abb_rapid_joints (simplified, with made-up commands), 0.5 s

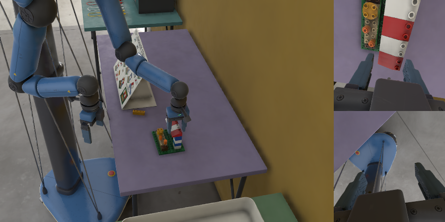R joints 6 -32 143 0 -111 -6, 229 -231 1024, 0 0 -100, 0 -100 0, 94. L joints -23 17 70 0 -87 144, 498 36 884, -1 0 -100, 86 52 -1, 58. Torso joints 833. Base. Camera 752 -1089 1969, -20 74 -65, 96 29 4
T_ROB_R: MoveAbsJ [5.8,-31.9,142.6,0.0,-110.7,-5.8], v10, fine, tool0;
T_ROB_R: g_MoveTo 94.0;
T_ROB_L: MoveAbsJ [-23.1,16.8,70.1,0.3,-87.1,144.1], v10, fine, tool0;
T_ROB_L: g_MoveTo 58.1;
Set_torso [833.2];
Set_base [0.0,0.0,0.0];

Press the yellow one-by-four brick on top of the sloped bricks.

T_ROB_R: MoveAbsJ [5.7,-32.0,142.6,0.0,-110.7,-5.7], v10, fine, tool0;
T_ROB_L: MoveAbsJ [-21.7,6.3,87.0,0.1,-93.9,119.5], v150, fine, tool0;
T_ROB_L: g_MoveTo 53.1;
